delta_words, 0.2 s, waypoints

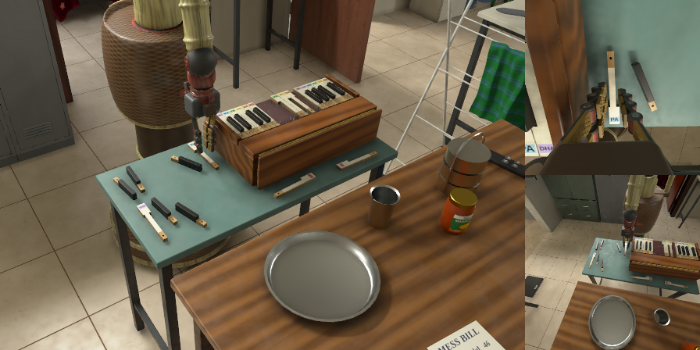R -136 926 1250, 0 100 -1, -80 -1 -60, 19. Base. Camera 975, 3 64 77, 100 -4 0

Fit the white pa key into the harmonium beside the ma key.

R left 1 down 8 away 1 B500500500
